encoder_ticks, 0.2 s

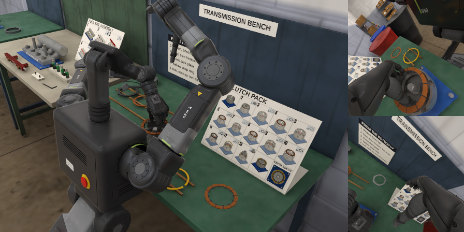R joints 138 6 -78 74 -88 104 -110, 435 48 1272, 0 0 -100, 100 0 0, 96, tips 15 -12 123, 21 106 124, 4 106 125, -13 107 122, -28 104 102. L joints 97 53 -81 124 117 -65 -34, 326 95 972, 0 -2 -100, 21 98 -2, 46, tips 6 1 125, 15 -79 126, 5 -40 64, -10 -38 59, -21 -38 54. Torso joints 237. Base. Camera -355 -711 1713, 59 60 -55, 72 -69 2
3616,2113,1161,2895,1049,3228,791,96,15,-12,123,21,106,124,4,106,125,-13,107,122,-28,104,102,3149,2653,1128,3462,3375,1303,1663,46,6,1,125,15,-79,126,5,-40,64,-10,-38,59,-21,-38,54,237,0,0,2048

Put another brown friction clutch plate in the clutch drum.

3616,2113,1161,2894,1049,3228,791,96,15,-12,123,21,106,124,4,106,125,-13,107,122,-28,104,102,3128,2664,1125,3466,3364,1325,1656,87,3,29,114,16,-106,122,5,-40,63,-10,-38,59,-21,-38,55,237,0,0,2048
